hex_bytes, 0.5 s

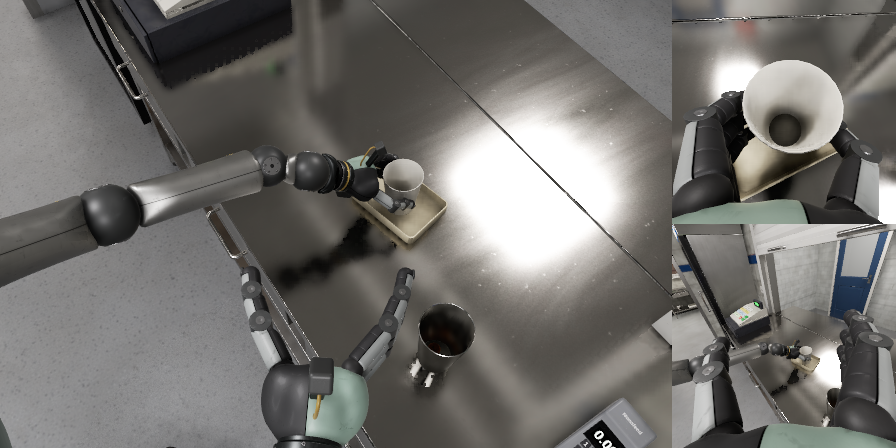R -16 509 224, 8 7 99, 100 3 -9, 126, tips 0 -75 145, 23 74 147, 0 74 147, -23 74 147. L 118 995 673, 77 58 26, 32 0 -95, 70, tips 0 50 145, 23 -37 146, 0 -38 147, -23 -34 146. Camera 1069, -1 86 50, 100 1 0

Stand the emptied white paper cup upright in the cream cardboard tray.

8008017FF8008008000008008008008008008008008008008008008008088067638008008001C18008A98048006F18038006FF8048006D0806
